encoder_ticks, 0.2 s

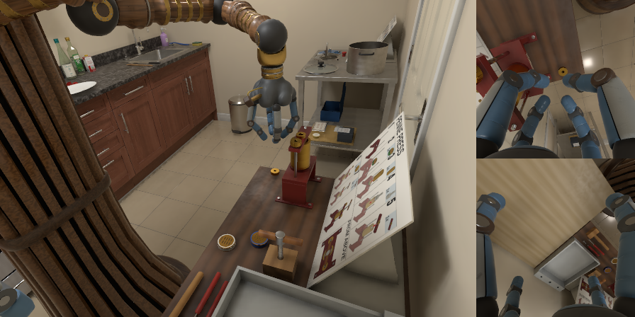R joints -34 100 85 119 79 90 5, 550 -434 368, 0 0 -100, 0 100 0, 195, tips 0 -110 179, 109 0 179, 0 109 179, -109 0 179. L joints 74 85 -100 122 -100 84 -101, 545 371 185, 0 0 -100, -87 -48 1, 37, tips 0 29 178, 27 0 178, 0 -27 178, -27 0 178. Torso joints 430. Camera 809 -354 590, -41 74 -53, 90 43 -10
1661,3181,3014,3398,2950,3070,2104,195,0,-110,179,109,0,179,0,109,179,-109,0,179,2885,3016,905,3441,913,3001,896,37,0,29,178,27,0,178,0,-27,178,-27,0,178,430

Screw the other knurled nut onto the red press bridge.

1661,3180,3015,3398,2951,3069,2104,195,0,-110,179,109,0,179,0,109,179,-109,0,179,2925,2982,859,3426,857,2981,931,43,0,31,179,31,0,179,0,-31,179,-31,0,179,431
